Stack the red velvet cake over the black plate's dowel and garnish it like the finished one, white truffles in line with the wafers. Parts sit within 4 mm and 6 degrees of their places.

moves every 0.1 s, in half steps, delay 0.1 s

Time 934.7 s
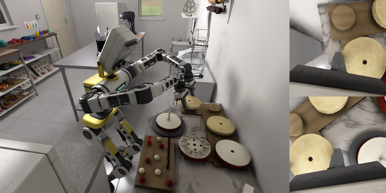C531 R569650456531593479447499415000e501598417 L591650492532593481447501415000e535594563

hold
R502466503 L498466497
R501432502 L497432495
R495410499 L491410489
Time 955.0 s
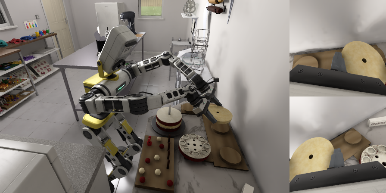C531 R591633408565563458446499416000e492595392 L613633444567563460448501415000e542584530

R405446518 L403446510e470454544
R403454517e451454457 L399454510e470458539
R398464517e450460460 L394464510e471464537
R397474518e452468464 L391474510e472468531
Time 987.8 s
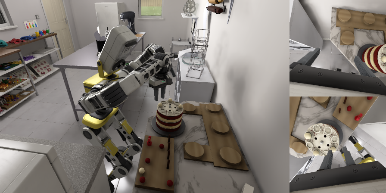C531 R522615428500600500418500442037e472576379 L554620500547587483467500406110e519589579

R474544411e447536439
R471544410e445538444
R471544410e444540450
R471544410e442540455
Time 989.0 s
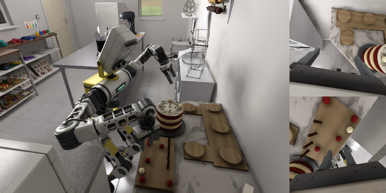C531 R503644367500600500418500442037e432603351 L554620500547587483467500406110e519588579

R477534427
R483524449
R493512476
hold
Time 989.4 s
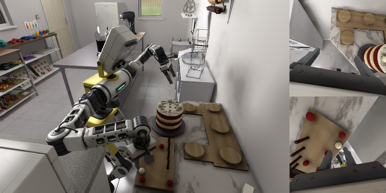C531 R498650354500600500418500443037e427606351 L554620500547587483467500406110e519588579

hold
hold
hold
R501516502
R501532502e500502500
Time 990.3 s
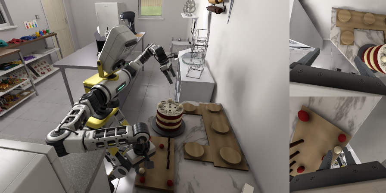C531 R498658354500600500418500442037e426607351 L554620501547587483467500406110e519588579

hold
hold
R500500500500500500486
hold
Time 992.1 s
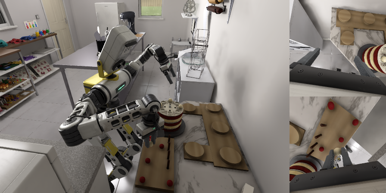C531 R511634375500600499418500443024e444595355 L554620501547587483467500406110e519588579

R545450578e565462531
R545452578e564464536
R546454580e564466540
R545460582e564466548
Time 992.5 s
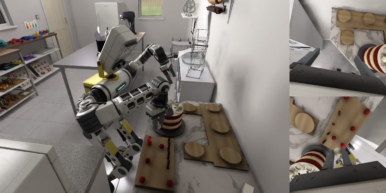C531 R520623392500600500418500443024e458587362 L554620500547587483467500406110e519589579

R546468584e564468552
R549478585e565474557
R550492587502498499500e563482558
R549506585e558492556
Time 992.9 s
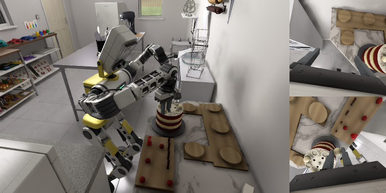C531 R531618411500600500418500442024e472582374 L554620500547587483467500406110e519588579

R538532566e545506540
R524552544e531516521
R512552521
R504538507
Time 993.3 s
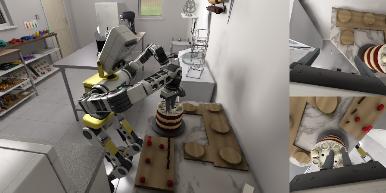C531 R537626421500600500419500442024e478583380 L554620500547587483467500406110e519589579

R499522498
R499512498500500500500
hold
hold
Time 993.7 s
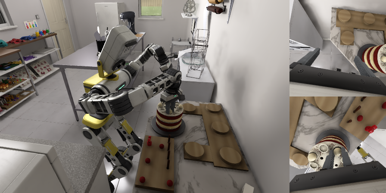C531 R537630421500600500419500442024e479586379 L554620500547587483467500406110e519588579

hold
R500500500500500500509
hold
hold
hold
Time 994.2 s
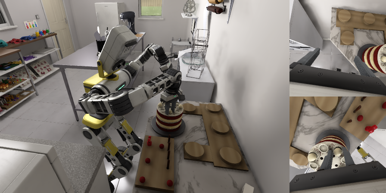C531 R537630421500600500419500442033e479586379 L554620500547587483467500406110e519588579

R500488500
R500470500
R499444498
R500420496
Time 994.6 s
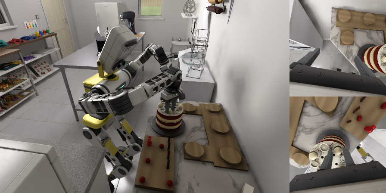C531 R537626421500600500419500442033e479583380 L554620500547587483467500406110e519588579

R492434479e484472505
R479484450e469492472
R471530426500500500504e460518445
R471560422e457534437
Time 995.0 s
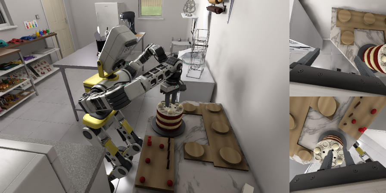C531 R534617414500600500419500442033e473582376 L554620501547587483467500406110e519589579

R473570425e456540440
R473574428e455542445
R473574428e455542453
R475576431e455544457
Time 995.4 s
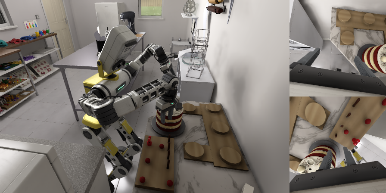C531 R529630400500600500419500442037e466588366 L554620501547587483467500406110e519588579

R478578445e463540466
R485576464e477536477
R491556482e487526487
R499526494e494512494
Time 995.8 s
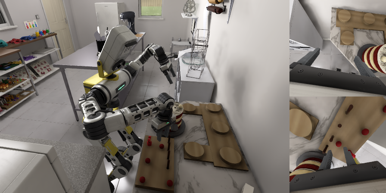C531 R524649388500600500419500442037e458598358 L554620500547587483467500406110e519589579

hold
hold
R500500500
R500508500
R499524503
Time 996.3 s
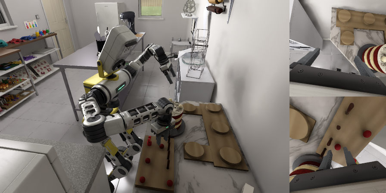C531 R524650387500600500419500442037e458599358 L554620500547587483467500406110e519588579

R499536503500502500500
R498540501
R500534500
R500524500
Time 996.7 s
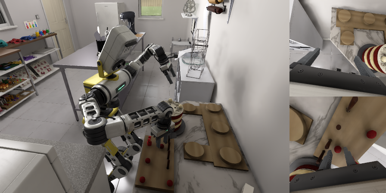C531 R524657388500600500418500442037e458602358 L554620500547587483467500406110e519588579

R501512502
hold
hold
R500500500500500500486
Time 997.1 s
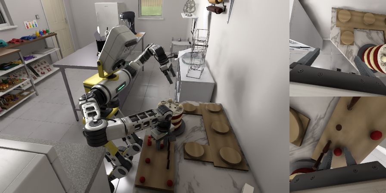C531 R524660388500600500418500442037e458603357 L554620500547587483467500406110e519588579

hold
hold
hold
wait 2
R500488500
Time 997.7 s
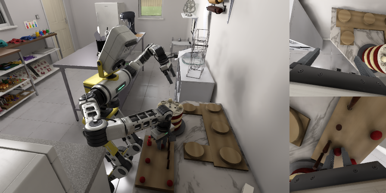C531 R524660388500600500418500442024e458603357 L554620500547587483467500406110e519588579

R500472500e500480504
R501442502
R503416505
R510406520
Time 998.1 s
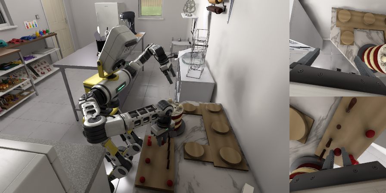C531 R524649388500600500418500442024e458598359 L554620500547587483467500406110e519588579

R519408540
R528420558e543454540
R534430571
R537438576
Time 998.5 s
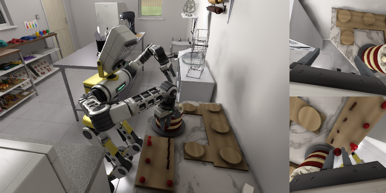C531 R528633397500600500418500442024e464591364 L554620500547587483467500406110e519588579

R538442578
R541450583e555468567
R543460586e555470574
R543474591e552480578
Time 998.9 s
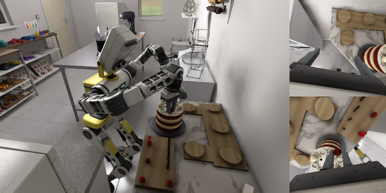C531 R538620417500600500418500442024e479582381 L554620501547587483467500406110e519588579

R544486592e552488581
R545498594e552496585
R544510592e546504584
R535534573e536516563
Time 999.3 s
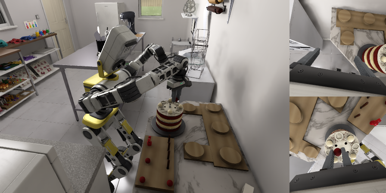C531 R547619435500600500418500442024e487580394 L554620500547587483467500406110e519588579

R525552548e525524534
R513550522e514522508
R504536507
R499522498500498500500
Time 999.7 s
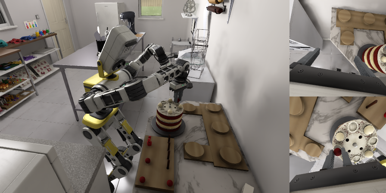C531 R551628444500600500418500442024e493585404 L554620500547587483467500406110e519588579

R499514498
hold
hold
hold
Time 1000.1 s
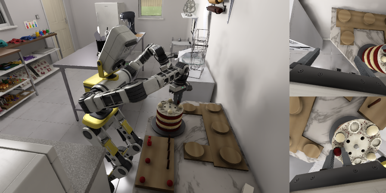C531 R551630444500600500419500442024e493586402 L554620500547587483467500406110e519588579

R500500500500500500509
hold
hold
hold
R500488500
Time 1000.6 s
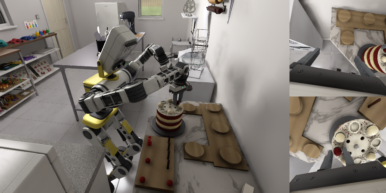C531 R551630444500600500419500442033e493586402 L554620500547587483467500406110e519588579

R500470500
R499444498
R498418497
R488414479e481460511
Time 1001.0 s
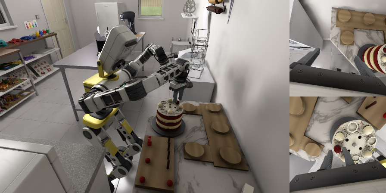C531 R551622444500600500419500442033e492582406 L554620500547587483467500406110e519588579

R470430450
R456456424500502500504
R448484410
R447506408e446502404
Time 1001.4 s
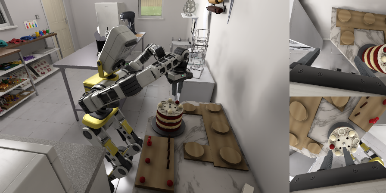C531 R544609432500600500418500442037e484577394 L554620500547587483467500406110e519589579

R447524408e444510408
R447538413e443522413
R451550415e441532419
R453556419e442536428
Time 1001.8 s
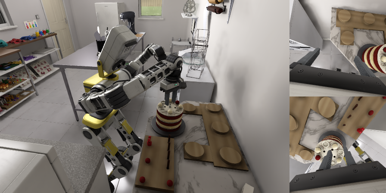C531 R532615413500600500418500442037e472581375 L554620500547587483467500406110e519589579

R455560422e441538433
R453560423e439538441
R453560423e435540446
R454562420e434542453
